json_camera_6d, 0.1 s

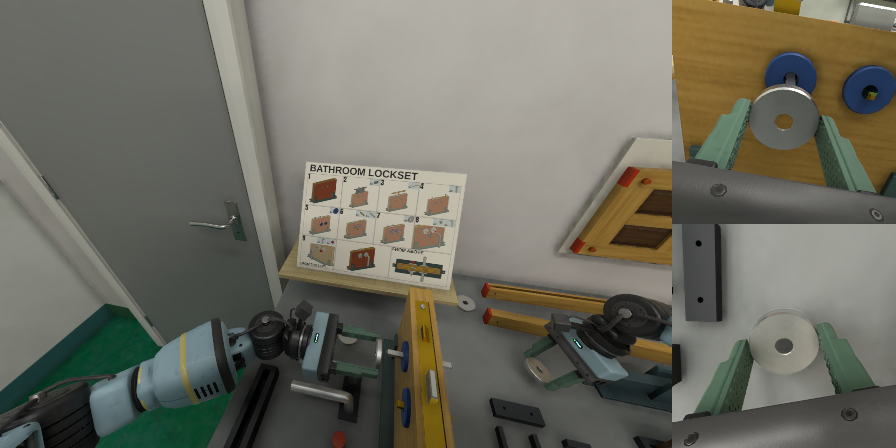R 451 317 526, -35 76 55, -3 -60 80, 54. L 68 245 454, 98 11 -14, -18 62 -76, 55. Base. Head 2 35. Camera 1430, 0 -82 -57
{"right": {"position": [0.451, 0.317, 0.526], "rotation": [-0.937, -0.265, -0.229, -0.027, -0.596, 0.802], "gripper": 0.054}, "left": {"position": [0.068, 0.245, 0.454], "rotation": [-0.008, -0.776, -0.631, -0.180, 0.622, -0.762], "gripper": 0.055}, "base": [0.000, 0.000, 0.000], "head": [0.034, 0.603]}

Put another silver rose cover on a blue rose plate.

{"right": {"position": [0.398, 0.305, 0.507], "rotation": [-0.800, -0.487, -0.350, 0.020, -0.604, 0.796], "gripper": 0.045}, "left": {"position": [0.068, 0.246, 0.454], "rotation": [-0.010, -0.777, -0.629, -0.180, 0.621, -0.763], "gripper": 0.045}, "base": [0.000, 0.000, 0.000], "head": [0.034, 0.602]}
